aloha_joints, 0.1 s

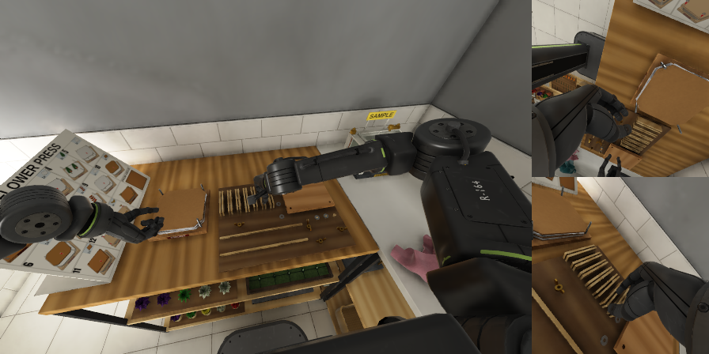R joints 95 37 -109 121 47 -65 83, 481 -60 940, 0 0 -100, 96 27 0, 11, tips 13 23 105, 13 56 105, 5 36 62, -8 34 56, -18 33 50. L joints 105 84 -110 135 92 -54 -151, 423 223 999, 74 -50 -44, 54 6 84, 13, tips 13 -26 104, 20 -52 105, 5 -53 105, -8 -34 55, -18 -33 50. Torso joints 724. Base. Head -10 46. Camera 133 -13 1395, 69 -12 -72, -17 -99 0
[1.836, 1.461, -1.928, 2.350, 1.609, -0.950, -2.643, 0.16, 0.013, -0.026, 0.104, 0.020, -0.052, 0.105, 0.005, -0.053, 0.105, -0.008, -0.034, 0.055, -0.018, -0.033, 0.050, 1.661, 0.651, -1.902, 2.116, 0.818, -1.128, 1.441, 0.13, 0.013, 0.023, 0.105, 0.013, 0.056, 0.105, 0.005, 0.036, 0.062, -0.008, 0.034, 0.056, -0.018, 0.033, 0.050, 0.724, 0.000, 0.000, 0.000, -0.171, 0.798]

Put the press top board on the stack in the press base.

[1.831, 1.429, -1.924, 2.321, 1.615, -0.953, -2.548, 0.17, 0.013, -0.026, 0.104, 0.020, -0.052, 0.105, 0.006, -0.053, 0.105, -0.008, -0.034, 0.055, -0.018, -0.033, 0.050, 1.661, 0.651, -1.902, 2.116, 0.818, -1.127, 1.440, 0.13, 0.013, 0.023, 0.104, 0.013, 0.056, 0.105, 0.005, 0.036, 0.063, -0.008, 0.034, 0.056, -0.018, 0.033, 0.050, 0.724, 0.000, 0.000, 0.000, -0.170, 0.798]
